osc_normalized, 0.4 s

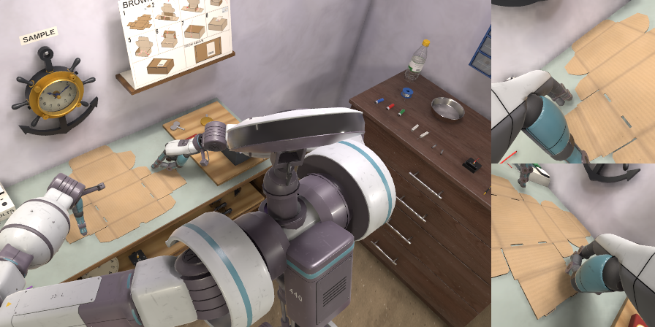R 693 -138 17, 11 8 -99, 81 57 14, 0, tips 45 95 118, 40 131 153, 7 50 80. L 677 261 45, -15 1 -99, -99 6 15, 119, tips 22 14 152, 30 -130 154, 6 -130 154. Base. Camera -292 508 1367, 47 -49 -74, -63 -77 11

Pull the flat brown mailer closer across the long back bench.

[-0.004, -0.004, -0.062, 0.000, 0.000, 0.000, 1.00, 0.000, 0.000, 0.000, 0.000, 0.000, 0.000, 0.000, 0.000, 0.000, 0.001, -0.002, -0.060, 0.000, 0.000, 0.000, -1.00, 0.000, 0.000, 0.000, 0.000, 0.000, 0.000, 0.000, 0.000, 0.000, 0.000, 0.000, 0.000]
